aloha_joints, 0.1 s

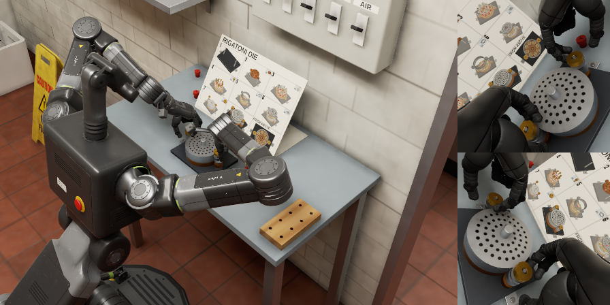R joints 126 49 -112 129 76 -50 47, 432 -98 81, 0 0 -100, 77 64 0, 34, tips 15 23 124, 25 78 126, 6 67 124, -10 40 66, -22 40 59. L joints 128 39 -112 134 66 -60 79, 411 66 81, 1 0 -100, -90 43 -1, 34, tips 15 -23 125, 24 -66 125, 6 -78 127, -10 -40 66, -22 -40 59. Torso joints 186. Base. Camera -429 -1054 1245, 51 54 -67, 73 -68 0
[2.242, 0.676, -1.962, 2.338, 1.148, -1.046, 1.381, 0.35, 0.015, -0.023, 0.125, 0.024, -0.066, 0.125, 0.006, -0.078, 0.127, -0.010, -0.040, 0.066, -0.022, -0.040, 0.059, 2.193, 0.860, -1.958, 2.247, 1.322, -0.866, 0.823, 0.36, 0.015, 0.023, 0.124, 0.025, 0.078, 0.126, 0.006, 0.067, 0.124, -0.010, 0.040, 0.066, -0.022, 0.040, 0.059, 0.186, 0.000, 0.000, 0.000]

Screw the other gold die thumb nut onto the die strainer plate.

[2.232, 0.641, -1.950, 2.330, 1.150, -1.055, 1.406, 0.31, 0.014, -0.024, 0.124, 0.024, -0.070, 0.125, 0.006, -0.066, 0.125, -0.010, -0.040, 0.066, -0.021, -0.039, 0.058, 2.187, 0.868, -1.961, 2.219, 1.343, -0.861, 0.779, 0.31, 0.015, 0.024, 0.125, 0.023, 0.066, 0.124, 0.006, 0.070, 0.125, -0.010, 0.040, 0.066, -0.021, 0.040, 0.059, 0.186, 0.000, 0.000, 0.000]
